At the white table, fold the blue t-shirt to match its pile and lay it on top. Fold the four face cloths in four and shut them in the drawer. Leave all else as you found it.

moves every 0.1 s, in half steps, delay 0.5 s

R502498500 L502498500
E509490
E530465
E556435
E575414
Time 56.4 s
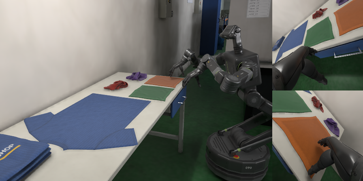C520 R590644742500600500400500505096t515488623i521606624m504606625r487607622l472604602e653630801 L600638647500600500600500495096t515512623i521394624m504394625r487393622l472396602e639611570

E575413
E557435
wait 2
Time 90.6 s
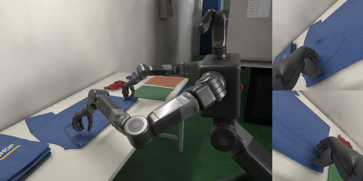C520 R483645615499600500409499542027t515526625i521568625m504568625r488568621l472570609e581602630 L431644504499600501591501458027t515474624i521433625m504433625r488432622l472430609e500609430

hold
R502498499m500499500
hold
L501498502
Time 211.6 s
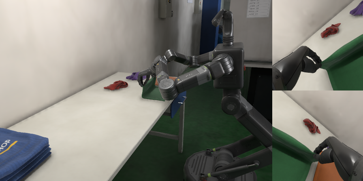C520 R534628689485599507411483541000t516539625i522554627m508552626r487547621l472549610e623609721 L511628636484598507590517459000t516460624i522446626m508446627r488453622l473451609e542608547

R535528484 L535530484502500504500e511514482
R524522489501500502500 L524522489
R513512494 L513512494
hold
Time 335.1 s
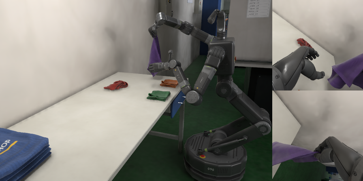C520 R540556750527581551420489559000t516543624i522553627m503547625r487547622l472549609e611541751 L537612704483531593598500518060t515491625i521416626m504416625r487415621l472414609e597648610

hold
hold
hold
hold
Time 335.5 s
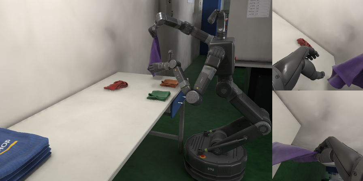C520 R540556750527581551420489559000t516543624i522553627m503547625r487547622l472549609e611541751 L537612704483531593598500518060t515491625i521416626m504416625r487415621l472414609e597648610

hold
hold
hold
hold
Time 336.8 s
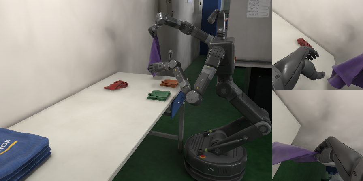C520 R540556750527581551420489559000t516543624i522553627m503547625r487547622l472549609e611541751 L537612704483531593598500518060t515491625i521416626m504416625r487415621l472414609e597648610

hold
hold
hold
hold
hold
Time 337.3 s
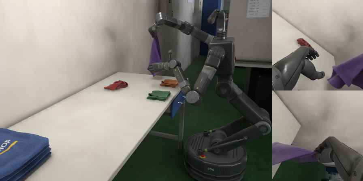C520 R540556750527581551420489559000t516543624i522553627m503547625r487547622l472549609e611541751 L537612704483531593598500518060t515491625i521416626m504416625r487415621l472414609e597648610

hold
hold
L513494505500496500500t500495500i500503500m500504501r500504500l500504500
L525488506500490500500t500494500i500504500m500505501r500505500l500506500
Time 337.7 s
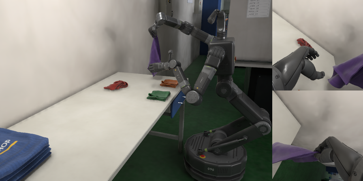C520 R540556750527581551420489559000t516543624i522553627m503547625r487547622l472549609e611541751 L537612704483531593598500518060t515491625i521416626m504416625r487415621l472414609e597648610

L542482510498482501500m500505500r500505500
L552480514497478499500t500497500i500505500m500504500r500504500
L555478519497474499500t500491499i500505499m500503499
L553476524497472499500t500499500i500502500m500501500e503508584
L547476531497470499500e484494582
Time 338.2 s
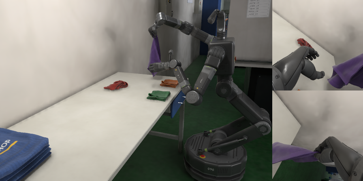C520 R540557750527581552420489559000t516543624i522553627m503547625r487547622l472549609e611541751 L538611705480531593598500521054t515487625i521418626m504419626r487419621l472418609e598649612

L541478536497470499500i500499500e472484583
L532482542497470497500e473478589
L528484547497470497500e485476597
L527484549497470497500e497474600
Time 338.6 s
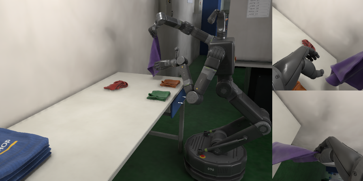C520 R540556750527581551420489559000t516543624i522553627m503547625r487547622l472549609e611541751 L547608707466533588593500536043t515481624i521423625m504423625r487422621l472420609e601653624

L526486552497472497500e493468591
L518490553497478499500e482462572
L509496553499484498500e475462551
L490506546499492498500e470468527
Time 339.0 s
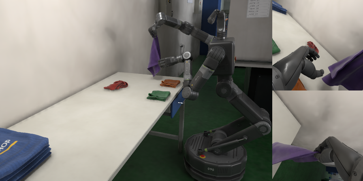C520 R540557750527581551420489559000t516543624i522553627m503547625r487547622l472549609e611541751 L554604715449535578584500555046t515484625i521422625m504422625r487422621l472420609e597651641

L474514540e468474506
L462520533500500500500e464478494
L460518529e465478492
L465516520500500500500e472482491
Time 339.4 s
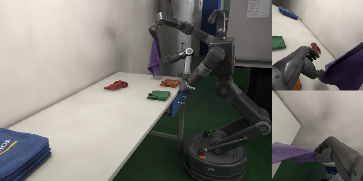C520 R540556750527581551420489559000t516543624i522553627m503547625r487547622l472549609e611541751 L557602725436537567572500569047t515484625i521422625m504422625r487422621l472420609e595644659

L477512513e479486492
L489506505
hold
hold
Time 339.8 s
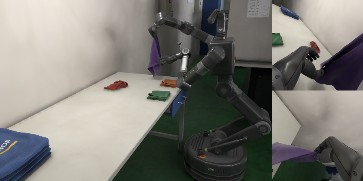C520 R540557750527581551420489559000t516543624i522553627m503547625r487547622l472549609e611541751 L551606733434537565570500571047t515484625i521422625m504422625r487422621l472420609e589639662

hold
hold
hold
hold
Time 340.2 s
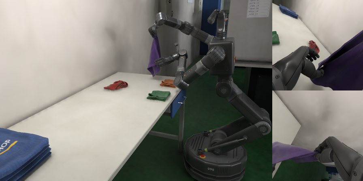C520 R540557750527581551420489559000t516543624i522553627m503547625r487547622l472549609e611541751 L547608736434537565570500571047t515484625i521422625m504422625r487422621l472420609e584636661

hold
L503494501t500497500i500502500m500503500r500502500l500503500e494492501
L505492502t500495500i500505500m500505500r500505500l500506500e487488501
L505490502t500495500m500505500e490488502
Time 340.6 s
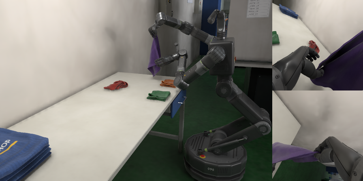C520 R540556750527581551420489559000t516543624i522553627m503547625r487547622l472549609e611541751 L547608736434538565570500571047t515484625i521422625m504422625r487422621l472420609e584636661

L504492500t500495500i500505500m500505500r500505500l500506500
Lt500495500i500504500m500505500r500505500l500505500
Lt500496500i500504500m500505500l500506500
Lt500495500i500504500m500505500r500504500l501505500
Lt500495500i500504500m500505500r500504500l501505500
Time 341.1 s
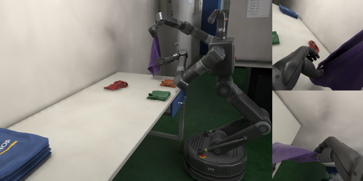C520 R540557750527581551420489559000t516543624i522553627m503547625r487547622l472549609e611541751 L547607736434537565570500571040t515481625i521426625m504426625r487425621l472424609e583634661

Lt500495500i500504500m500505500r500504500l500505500
Lt500495500i500505500m500505500r500504500l500505500
Lt500495500i500505500m500505500r500504500l500505500
Lt500495500i500505500m500505500r500504500l500505500
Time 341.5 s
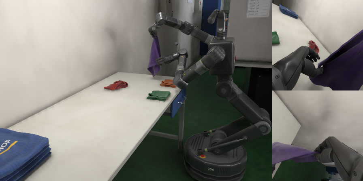C520 R540557750527581551420489559000t516543624i522553627m503547625r487547622l472549609e611541751 L547607736434538565570500571029t515476625i521431625m504432625r487431621l472431609e583634661

Lt500495500i500505500m500506500r500504500l500505500
Lt499495500i500505500m500506500r500504500l500505500
Lt499495500i500505500m500506500r500504500l500505500
Lt500495500i500505500m500506500r500505500l500505500
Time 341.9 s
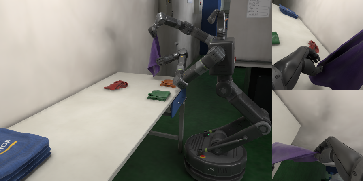C520 R540557750527581551420489559000t516543624i522553627m503547625r487547622l472549609e611541751 L547606736434538565570500571017t515470625i521436625m504438626r487436621l472437609e583634661

Lt500494500i500505500m500506500r500505500l500505500
Lt500493500i500506500m500506500r500505500l500505500
Lt500492499i500506499m500505499r500505500l500504500
Lt500496498i500508498r500505500
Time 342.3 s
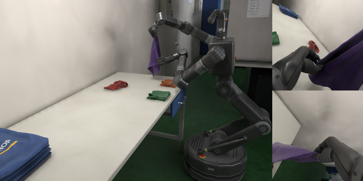C520 R540557750527581551420489559000t516543624i522553627m503547625r487547622l472549609e611541751 L547606736434538565570500571005t515464625i521442625m504445626r487441621l472443609e583634661

Lt502479493i499511496m501508496r500506500
Lt504464483i497519491m502512493r500504500
Lt506453473i496524487m502515491
hold
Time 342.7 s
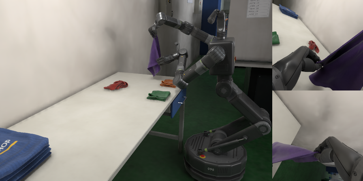C520 R540557750527581551420489559000t516543624i522553627m503547625r487547622l472549609e611541751 L547606736434538565570500571000t515462626i522446627m504449627r487447621l472449609e583634661

Lt505455474i495524488
hold
hold
hold
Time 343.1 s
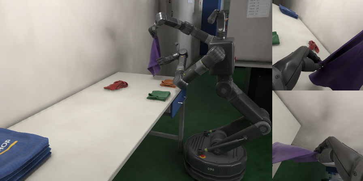C520 R540557750527581551420489559000t516543624i522553627m503547625r487547622l472549609e611541751 L547606736434538565570500571000t516460626i523448626m507449627r487453622l472451609e583634661

hold
hold
hold
hold
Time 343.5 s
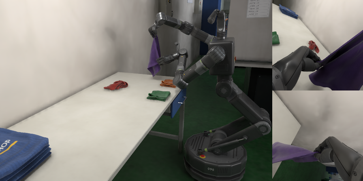C520 R540557750527581551420489559000t516543624i522553627m503547625r487547622l472549609e611541751 L547606736434538565570500571000t515458625i523447626m503450627r487453622l472451609e583634661

hold
R503498501499500503500e507494506 L497494493497506499500
R505496502497498508500e512488517 L491490484494512501500
R508496503495496513500e519486531 L483486473489520500500
R511498504494494516500e522484538 L479484468487526500500
R510496507494494516500e524484538 L476482467484528499500
R511496506492494517500e524486538 L478480466482530499500
R512498508492492517500 L479480468483528501500
R512496508492492517500 L480480472483526501500
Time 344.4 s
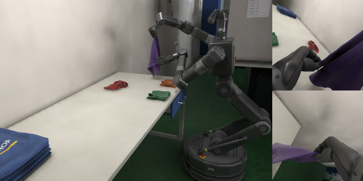C520 R540556750525582551420488559000t516543624i522553627m503547625r487547622l472549609e612539753 L546606735437539567573501569000t515457625i523447626m503450627r487453622l472451609e581634659

R512498508493492514500 L485480476481526502500
R512498508495494513500 L486476478479526503500
R513500509495494513500 L488476479479524503500
R513500509495492513500 L489476481480522505500
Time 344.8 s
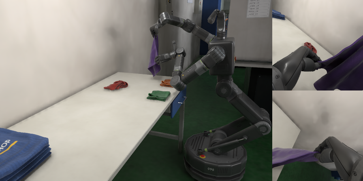C520 R542557752511587547419480555000t516543624i522553626m503547625r487547622l472549609e618536763 L542603728453548574586508550000t515457625i523447626m503450627r487453622l472451609e574631644

R516502510495492513500 L490476483478520505500e473462470
R516504510495492513500 L491474484476520506500
R515508509495492513500 L492474486476518506500
R515508509496492511500 L492476486477518508500
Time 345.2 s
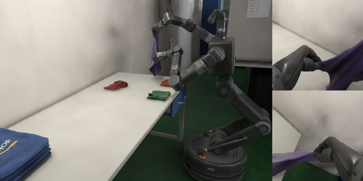C520 R543557753499590544419474552000t516543624i522553626m503547625r487547622l472549609e622537771 L538599723465558574594515532000t515457625i523447626m503450627r487453622l472451609e569626636

R516508510496494511500 L492474488476516509500
R516510510496494511500 L495474489476516509500
R516512510496492511500 L497476493478514510500
R516512510495492509500 L497476493476512511500
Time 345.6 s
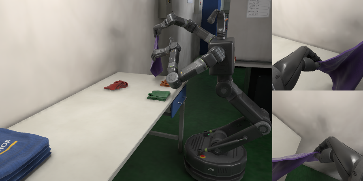C520 R545558755490591541418469549000t516543624i522553626m503547625r487547622l472549609e626539777 L536595720473567569596521517000t515456625i523447626m503450627r487453622l472451609e565621632

R516512510495492509500 L498476496476512511500
R517514508493492510500e527514531 L501476497477512513500
R517518508493492510500 L501478497477512513500
R518520510493494510500 L503478497477510513500
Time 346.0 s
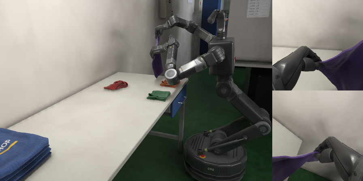C520 R548560757479590537419463545000t516543624i522553626m503547625r487547622l472549609e631543786 L535591717477577559596529500000t515456625i523447627m503450627r487453622l472451609e560612629

R519526507494494507500e519536531 L504480498477508513500
R519528507494492507500e518540529 L505480498478508514500t506460476
R519532507494492507500e522536529 L506480499478506514500
R519532509493492508500 L505482498479506516500
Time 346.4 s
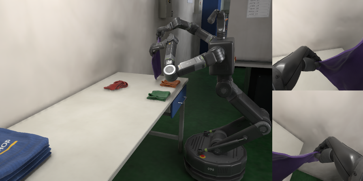C520 R550564759471590532419459542000t516543624i522553626m503547625r487547622l472549609e636546792 L534587715474584548592536486000t515456624i523446627m503450627r487453622l472451609e557604629

R519532507493492508500 L508480499479504516500
R519536507494494507500 L510484498481504515500
R515532504495496504500 L508484499483502512500
R512524501495496502500 L506490499487502510500
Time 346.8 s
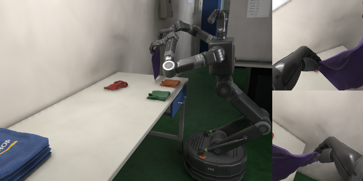C520 R553568760466590528419457540000t516543624i522553626m503547625r487547622l472549609e639551797 L534583715470588537588540476000t515456624i523446627m503450627r487453622l472451609e556599630

R506510499 L504494498
hold
L501496497
hold
